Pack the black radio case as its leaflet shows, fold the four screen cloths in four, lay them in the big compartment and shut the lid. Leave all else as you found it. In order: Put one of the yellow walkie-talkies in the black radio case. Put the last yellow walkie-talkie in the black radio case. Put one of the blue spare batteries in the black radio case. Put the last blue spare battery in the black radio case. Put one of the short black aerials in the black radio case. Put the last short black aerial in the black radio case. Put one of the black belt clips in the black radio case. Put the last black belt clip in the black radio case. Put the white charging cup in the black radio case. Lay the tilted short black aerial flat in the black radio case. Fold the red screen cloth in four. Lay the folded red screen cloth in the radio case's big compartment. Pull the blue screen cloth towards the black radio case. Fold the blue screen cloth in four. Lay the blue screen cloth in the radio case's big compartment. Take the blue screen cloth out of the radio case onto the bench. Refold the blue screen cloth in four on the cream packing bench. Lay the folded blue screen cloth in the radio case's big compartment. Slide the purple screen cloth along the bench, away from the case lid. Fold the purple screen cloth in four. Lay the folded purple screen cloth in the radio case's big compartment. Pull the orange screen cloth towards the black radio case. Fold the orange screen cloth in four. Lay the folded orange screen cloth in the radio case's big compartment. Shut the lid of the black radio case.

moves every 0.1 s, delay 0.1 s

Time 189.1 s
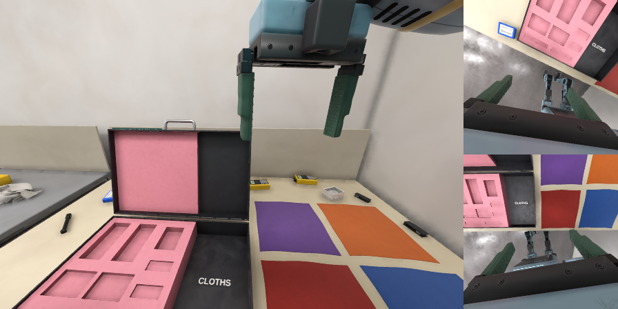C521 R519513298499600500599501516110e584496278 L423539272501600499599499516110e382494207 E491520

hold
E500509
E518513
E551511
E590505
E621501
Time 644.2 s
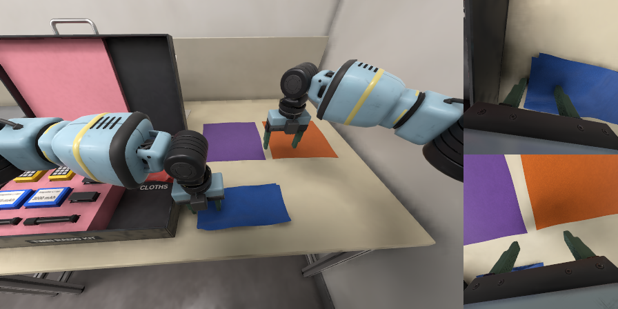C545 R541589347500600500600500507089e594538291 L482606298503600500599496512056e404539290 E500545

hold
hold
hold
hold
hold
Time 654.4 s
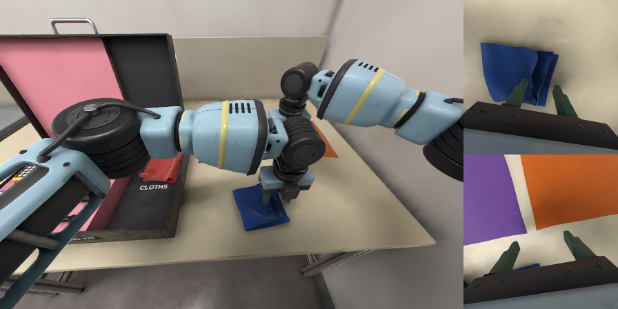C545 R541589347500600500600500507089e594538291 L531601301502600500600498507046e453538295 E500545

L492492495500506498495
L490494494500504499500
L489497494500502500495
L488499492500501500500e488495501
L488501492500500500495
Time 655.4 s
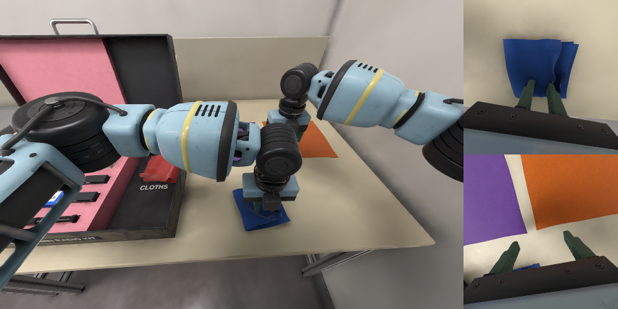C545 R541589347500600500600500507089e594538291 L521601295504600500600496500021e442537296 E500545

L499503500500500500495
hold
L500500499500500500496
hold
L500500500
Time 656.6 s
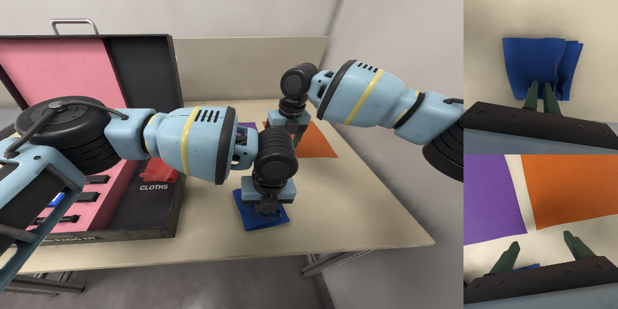C545 R541589347500600500600500507089e594538291 L521603295504600500600496500012e442538296 E500545

L500502500
L500502500
L501502500500500500508
L503503500
L504503500500500500515
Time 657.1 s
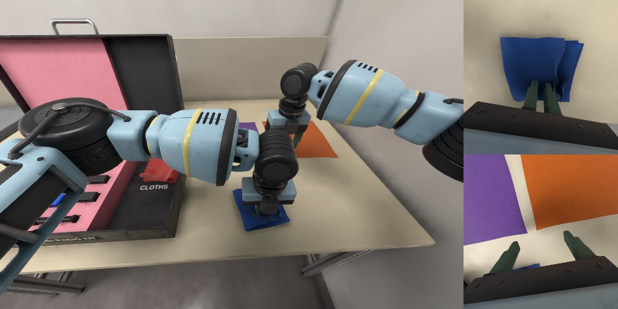C545 R541589347500600500600500507089e594538291 L521604295504600500600496500020e442539296 E500545

L504502500
L504502500500500500508
L505502500
L505502500500500500508
L505502500
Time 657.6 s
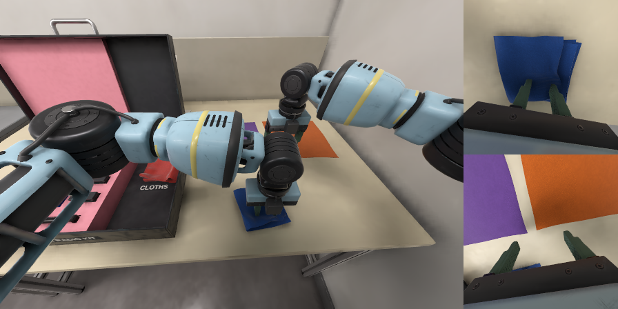C545 R541589347500600500600500507089e594538291 L524605295504600500600496500044e445540296 E500545

L505502500500500500508
L505502500
L504502500500500500508
L505502500
L505502500500500500508
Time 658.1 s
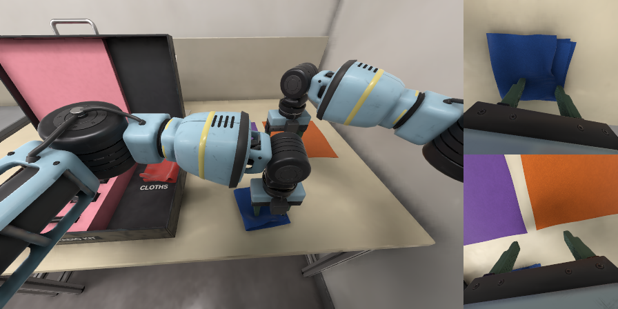C545 R541589347500600500600500507089e594538291 L526605295503600500600497500060e448540296 E500545

L505501500
L504502500500500499508
L505502500
L504502500
hold
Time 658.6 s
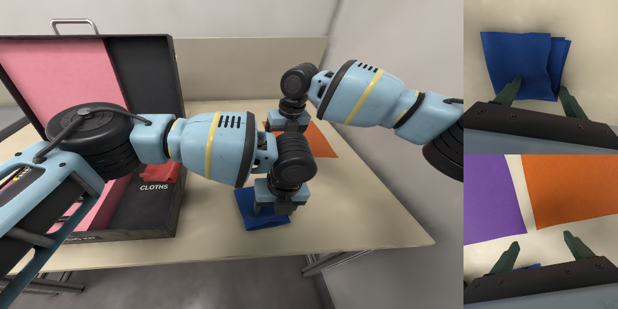C545 R541589347500600500600500507089e594538291 L528605295503600500600497500076e450540295 E500545

hold
hold
L500496500500499500495
L499491500500498499500
L497485501500496498495
L494483502499495499500
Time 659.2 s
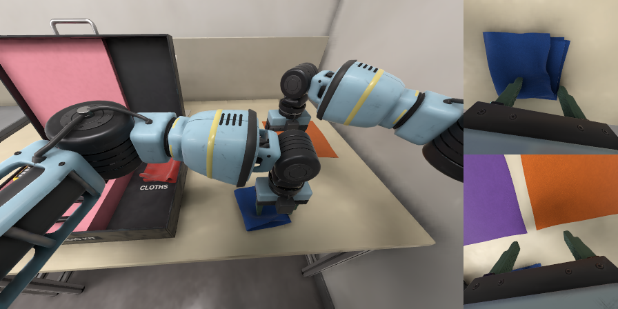C545 R541589347500600500600500507089e594538291 L528603295504600500600496503067e449539295 E500545

R500500500 L489486503500494499495
L483491505500493499500
L479495506500493499495
L478498506500492499500
L479501506500493499495
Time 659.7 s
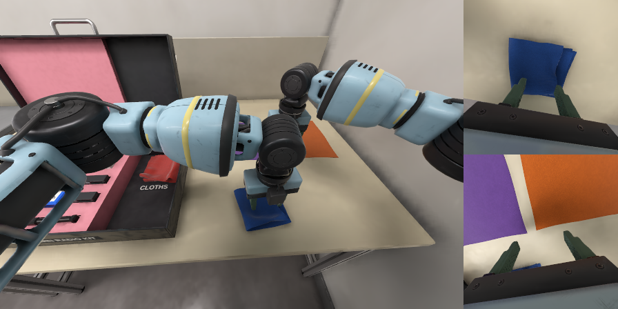C545 R541589347500600500600500507089e594538291 L520597298506600501599494515057e438536296 E500545

L482504505500494500500e484500500
L487506504500496500495e489500500
L491505503500497500500e493501500
L495502502e497501500
Le499499499
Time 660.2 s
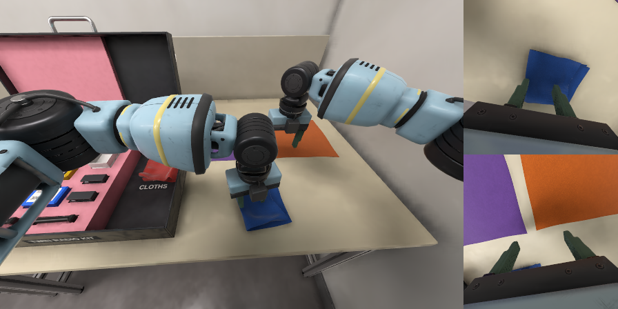C545 R541588347500600500600500507089e594537290 L513598299506600501597494524047e432536296 E500545

hold
hold
L498505499499500501500
L497505500
L495509500
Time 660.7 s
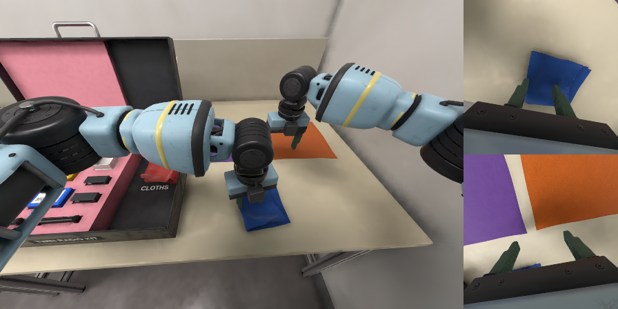C545 R541591348500600500600500507089e594538291 L512601300505600501597495524047e432539296 E500545

L494511500
L496509500
L499506500500500501500
L500503500
hold
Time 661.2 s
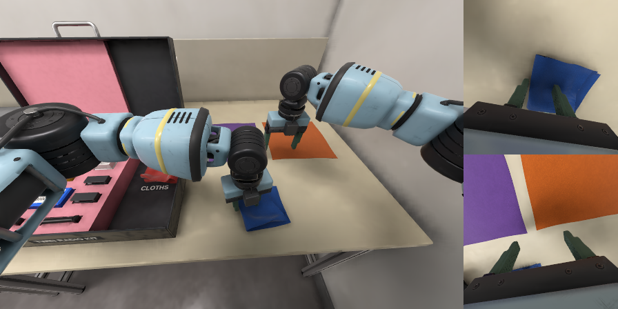C545 R541591348500600500600500507089e594538291 L510606300505600501597495524047e431541296 E500545

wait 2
L500501500
L500503500
L500504500
L500504500
L500504500
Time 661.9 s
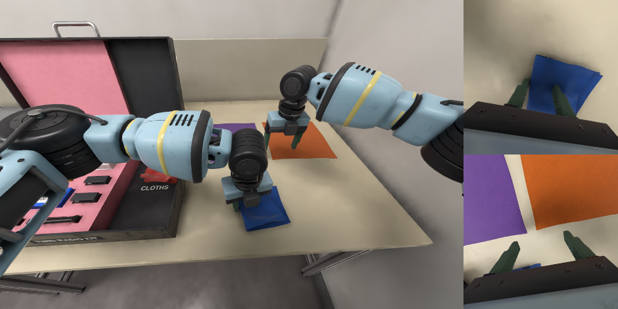C545 R541591348500600500600500507089e594538291 L510607300504600501597495524047e431542296 E500545

L500504500
L500504500
L500504500499500500494
hold
L500504500500500500500
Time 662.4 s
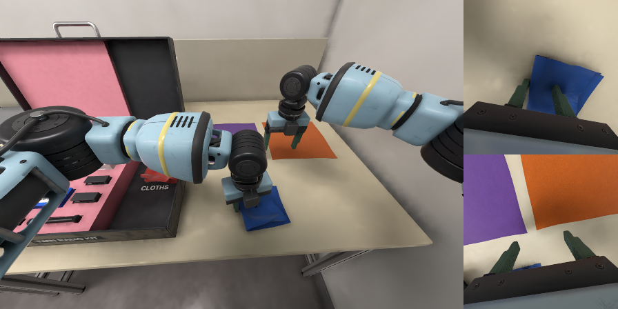C545 R541591348500600500600500507089e594538291 L510607300505600500597495524041e431542296 E500545

hold
L499504500500500501494
hold
L499503499499500501494
hold
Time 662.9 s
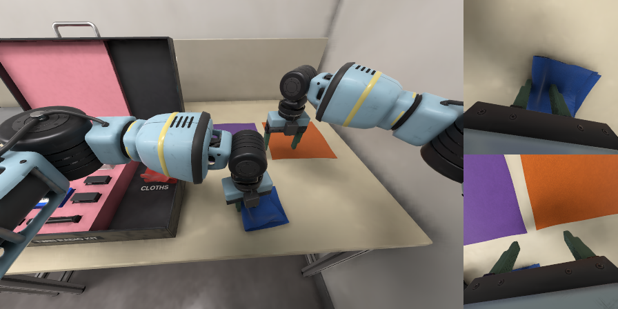C545 R541591348500600500600500507089e594538291 L510607300505600501597495524030e431542296 E500545

L499504500500500501495
hold
L499504500500500501494
hold
L499504499499500500494
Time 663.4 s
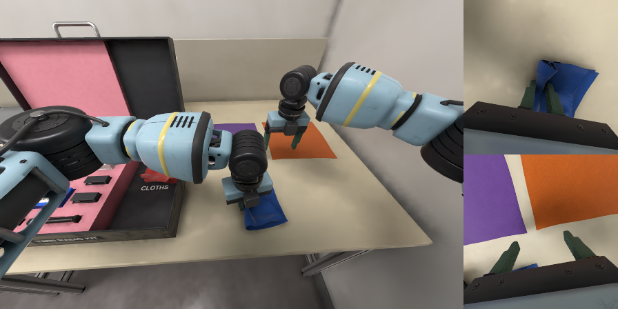C545 R541591348500600500600500507089e594538291 L510607301505600501597495524021e431542296 E500545

hold
L500504500500500501495
L500503500500500501500
L500504500500500500496
hold
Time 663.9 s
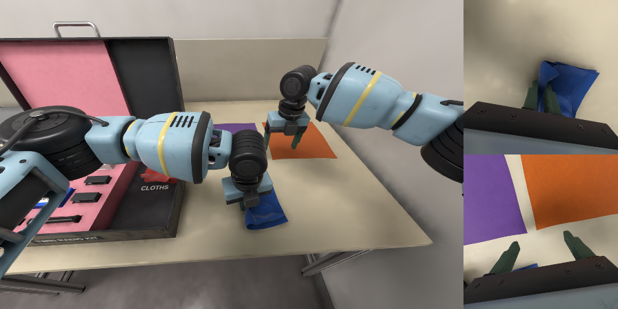C545 R541591348500600500600500507089e594538291 L510607301505600501597495524012e431542296 E500545

L500503499499500500497
hold
L500504500500500501497
hold
L500504500500500500497
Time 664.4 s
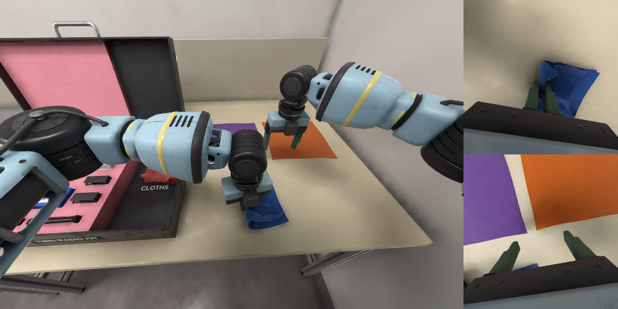C545 R541591348500600500600500507089e594538291 L510607300505600501597495524010e431542296 E500545

hold
hold
L497496500
L494492500500501501500
L491486500
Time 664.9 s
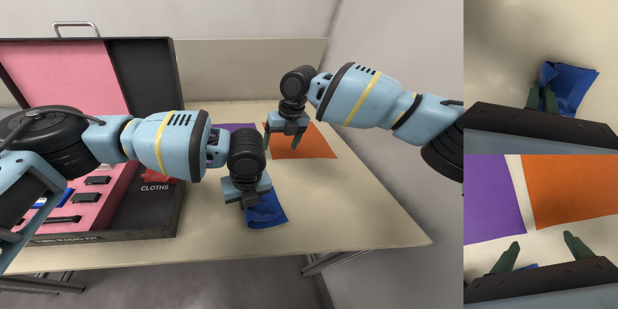C545 R541591348500600500600500507089e594538291 L509605300505600501597495523009e429541296 E500545

L489479500500502501500
L487475501499502501497
L485476501499502501504
L482478501500502501504
L480480500500502501500
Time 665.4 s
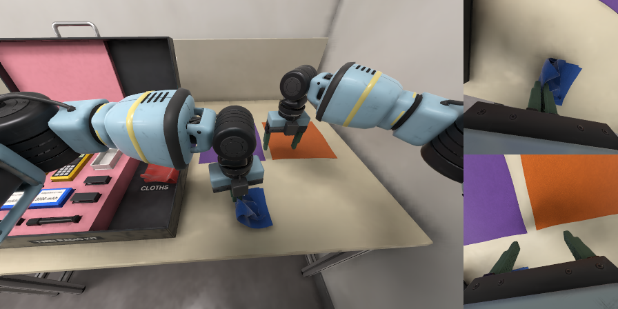C545 R541591348500600500600500507089e594538291 L501593301503600500598497520004e422535295 E500545

L479480500500502500500e479486494
L478481500500502500500
L477483500500503500500
L476485500
L474488501500502501500
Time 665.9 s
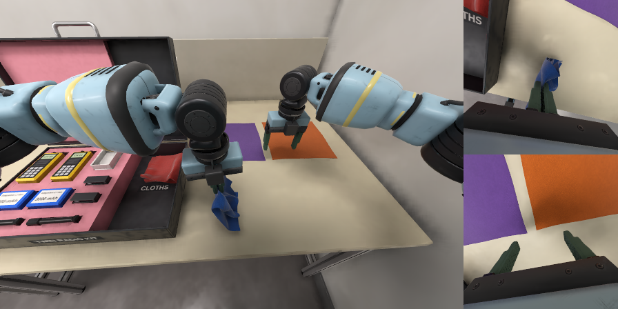C545 R541591348500600500600500507089e594538291 L489583301504600500599496516003e410530291 E500545

L473492500500503501500
L472495500500503500500
L471496500500502500500
L471498500499502500500
L472501500e475501486
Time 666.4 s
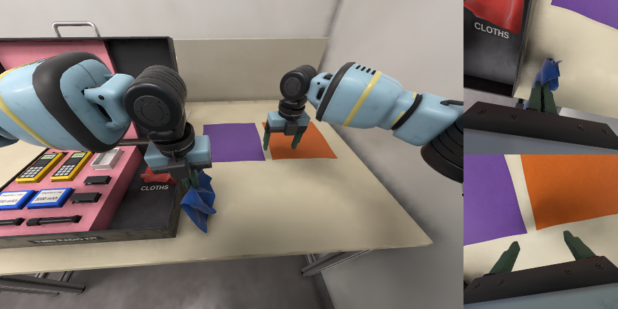C545 R541591348500600500600500507089e594538291 L474580301504600500599496511003e396530285 E500545

L472504500500501501500
L472506500
L472509500
L473510500
L474513499
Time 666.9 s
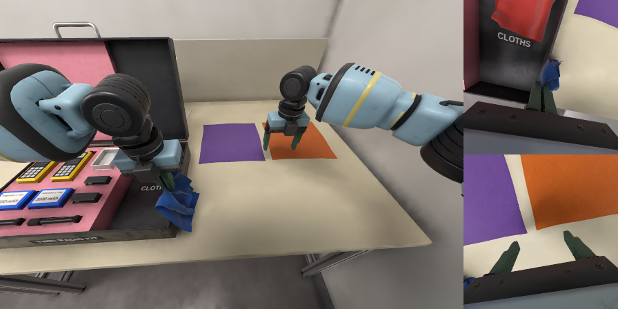C545 R541591348500600500600500507089e594539291 L459584301503600500599497510003e384533277 E500545

L475515499
L476516499
L476516499
L476517499e483505482
L476518499
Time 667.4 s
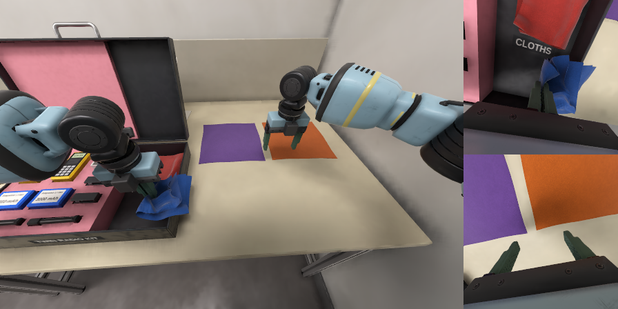C545 R541591348500600500600500507089e594538291 L445593300503600500599497510003e374538267 E500545

L477517499
L478517498
L479516499
L481515499
L485511499
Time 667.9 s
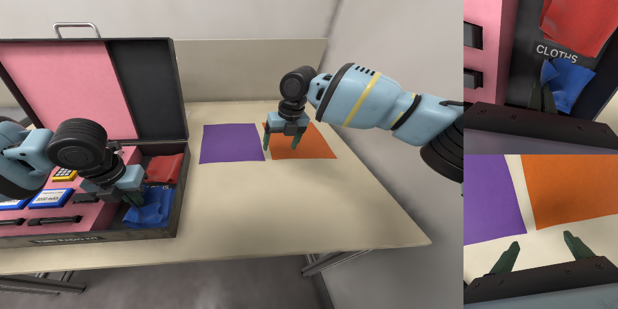C545 R541591348500600500600500507089e594539291 L434602299503600500599497510003e367543258 E500545

L490508499
L494506499
hold
hold
L499504500
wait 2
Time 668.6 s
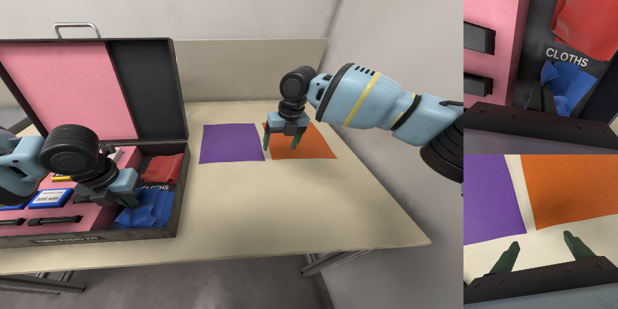C545 R541591348500600500600500507089e593539291 L431603300504600501599496510004e365543256 E500545

L500503499499500501510
L501502499
L503501501500500500509
L504499501
L504499500500500500506
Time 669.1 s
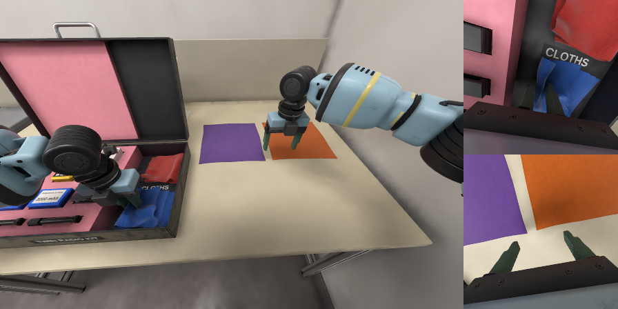C545 R541591348500600500600500507089e594539291 L432604299503600500599497510020e366543257 E500545

L504501500
L504502501500500500506
L504502501
L504502500500500500506
L504503500
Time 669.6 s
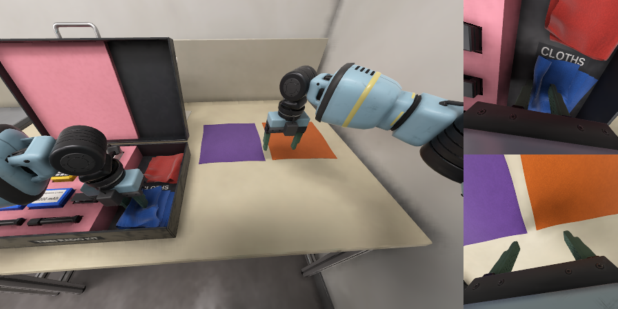C545 R541591348500600500600500507089e594539291 L434605299503600500599497510038e367544258 E500545

L503503500
L502501501
hold
L500500500
hold
L500499500
L500495500
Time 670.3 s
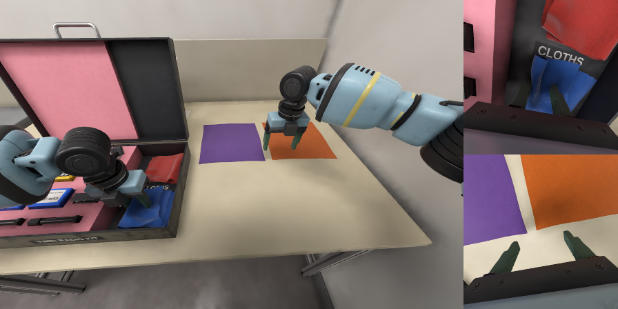C545 R541591348500600500600500507089e594539291 L435605300503600500599497510038e367544259 E500545

L500491500500500500505
L500486501
L501484502500500500506
L505486504501504501500
L509490507500508502508
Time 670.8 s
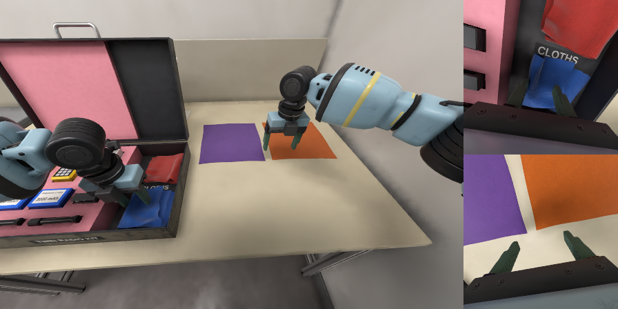C545 R541591348500600500600500507089e594539291 L435599300503600500600497509049e368542260 E500545

L513495510500511502500
L515500512500514503507
L515503512500514503500
L514506511500511502500
L511510509500507501500
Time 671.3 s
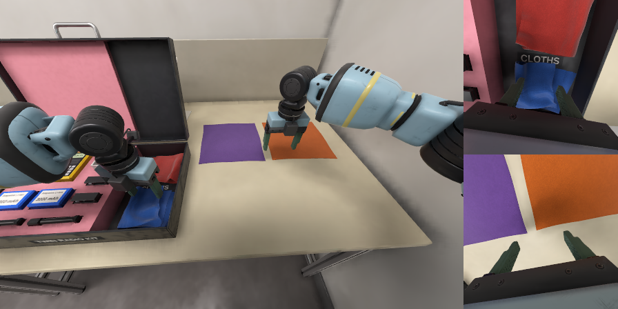C545 R541591348500600500600500507089e593539291 L443598306499600500599501487064e376541270 E500545

L508513506
L505512504
L504508502e503500503
L502504501
hold
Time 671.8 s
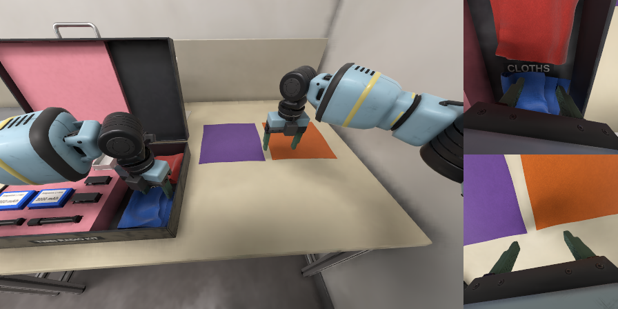C545 R541591348500600500600500507089e594539291 L446604309498600500598502483064e379543273 E500545

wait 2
L500500500
L500501500
L500502500
L500502500
L500502500
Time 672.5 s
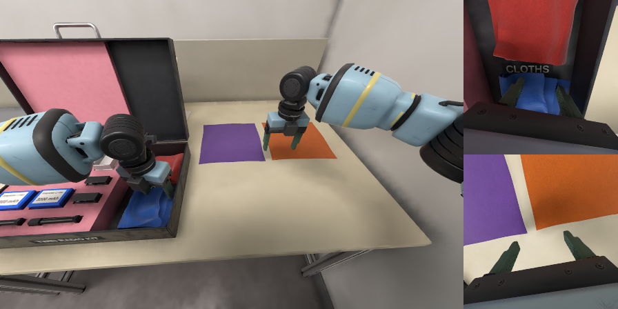C545 R541591348500600500600500507089e594539291 L446604309498600500598502483064e379543273 E500545

L500502500
L500502500
L500502500
L500503500
hold
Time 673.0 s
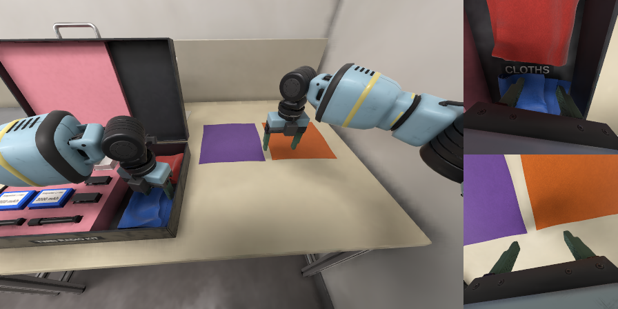C545 R541591348500600500600500507089e594539291 L446605309498600500598502483064e379544273 E500545

L501502500500500500494
L502502500
L502503500
L503503499500500500495
L503502499
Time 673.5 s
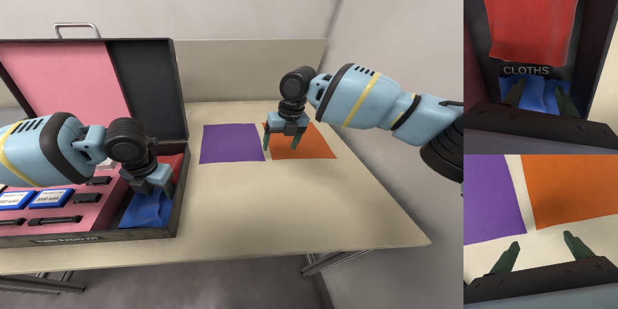C545 R541591348500600500600500507089e593539291 L447606309498600500598502483054e379544274 E500545

L503502499500500500495
L503502499
L503502499500500500495
L503502499
L503502499500500500495
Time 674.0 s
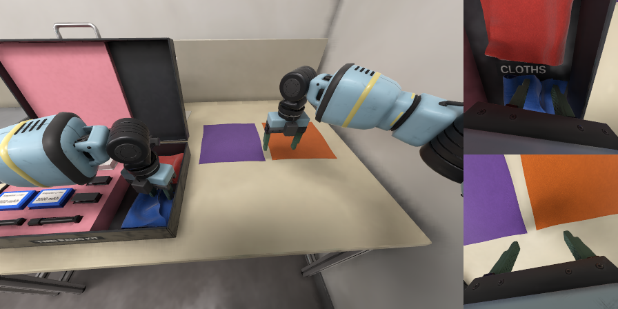C545 R541591348500600500600500507089e594539291 L448606308497600501598503483044e380544274 E500545

L503502499
L503502499500500500495
L503502500
hold
hold
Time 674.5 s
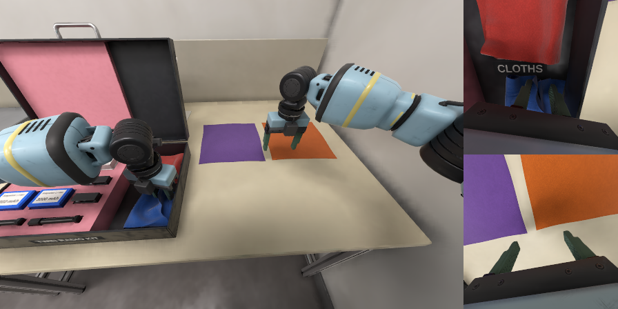C545 R541591348500600500600500507089e593539291 L449606308497600501598503483034e381544275 E500545

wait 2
L500502500499500499505
L498502500
L497502500500500500505
L497502500
L496502500500500500505
